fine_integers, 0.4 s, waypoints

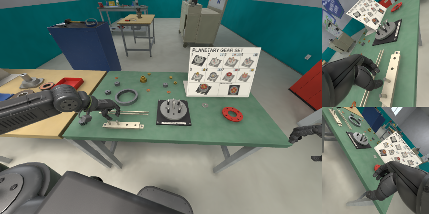R 353 -340 191, 0 0 -100, 82 58 0, 40, tips 13 13 105, 18 66 105, 3 65 105, -10 66 102, -23 68 92. L 370 324 87, 0 0 -100, -89 45 0, 19, tips 13 -23 104, 19 -55 105, 6 -55 105, -8 -34 56, -18 -33 50. Base. Head 16 47. Camera 127 21 495, 65 18 -74, 27 -96 0
35279,-34029,19079,14419,27852,-31,3979,1263,1307,10464,1762,6559,10515,338,6532,10532,-1047,6640,10230,-2294,6786,9180,36989,32394,8669,-16418,26738,17,1932,1276,-2333,10436,1944,-5524,10493,555,-5526,10512,-801,-3379,5569,-1753,-3251,5047,0,0,0,2734,8266

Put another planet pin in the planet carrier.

35259,-34021,19087,14395,27855,-27,4003,1267,1300,10463,1764,6607,10559,339,6547,10536,-1046,6626,10227,-2262,6739,9199,36878,32298,4362,-16433,26757,15,1930,1291,-2330,10433,1943,-5528,10491,554,-5531,10510,-806,-3394,5572,-1732,-3246,5044,1,0,-1,2734,8266
